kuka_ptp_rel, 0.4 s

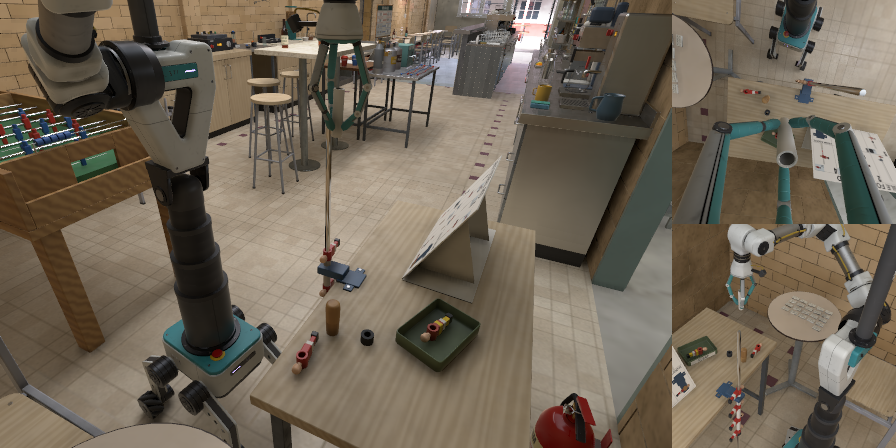R joints 125 17 -92 104 123 -91 8, 464 58 461, 0 0 -100, 20 98 0, 15, tips 0 -13 198, 12 7 198, -12 7 199. Torso joints 373. Base. Camera 871 -548 661, -48 72 -50, 83 56 2

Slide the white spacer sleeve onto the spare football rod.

PTP_REL {A1 2.91, A2 -7.45, A3 3.06, A4 -0.98, A5 3.52, A6 1.54, A7 7.03}
GRIP(0.3)
